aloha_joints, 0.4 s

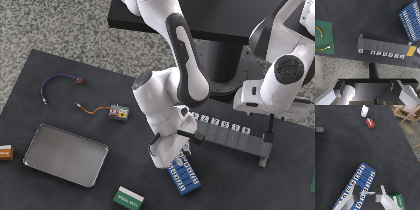R joints 14 28 10 102 66 14 65, 760 -103 131, 52 51 -68, 85 -38 37, 25. L joints 18 13 5 93 -1 74 24, 641 115 267, 0 0 -100, 0 -100 0, 80. Camera 1197 -73 1573, -38 -9 -92, -16 99 -3
[0.316, 0.225, 0.093, 1.631, -0.021, 1.288, 0.412, 1.00, 0.241, 0.495, 0.167, 1.788, 1.155, 0.238, 1.141, 0.31]

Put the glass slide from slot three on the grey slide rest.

[0.316, 0.224, 0.093, 1.632, -0.022, 1.287, 0.412, 1.00, 0.307, 0.416, 0.090, 1.898, 0.928, 0.269, 1.095, 0.27]
